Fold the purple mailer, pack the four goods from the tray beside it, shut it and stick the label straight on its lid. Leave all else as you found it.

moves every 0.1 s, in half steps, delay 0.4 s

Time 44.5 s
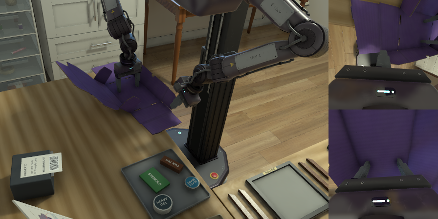C539 R474706536500600500418500443079e443602594 L524698499457587522458459581000e606594449

L448466484
L433466483
L425476501
L422488519
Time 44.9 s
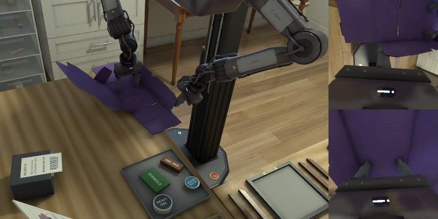C539 R474706536500600500418500443079e443602594 L525702509456587521458459581000e609602456

L430502540
L446512556
L470518563e473554540
L490518563e484536534
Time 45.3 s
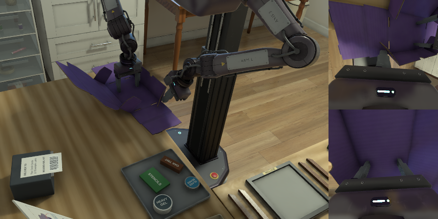C539 R474706536500600501418500443079e443602594 L511696506456587521458459581000e605608456

L505516554e495522527
L513514544
L511510524
L504502501
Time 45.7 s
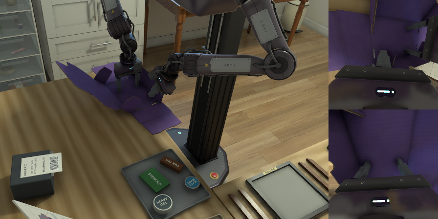C539 R474706536500600500418500443079e443602594 L499698517457588521458459581000e598623465

L494484460
L495472425
L522472414
L552480424500498502500
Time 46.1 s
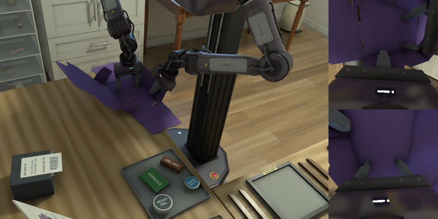C539 R474706536500600500418500443079e443602594 L500701526456587521458459581000e598626470

L569492448506498511500
L573502467511498522500
L571510466514496530500
L568516454514494532500
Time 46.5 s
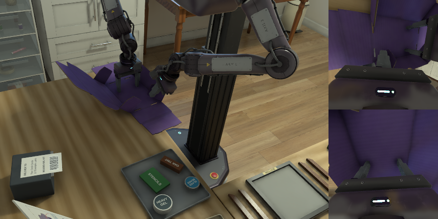C539 R474706536500600500418500443079e443602594 L502697513456587521458459581000e600619462

L567518448512496532500
L565518448512496532500
L557532456512496528500
L543548469510498520500
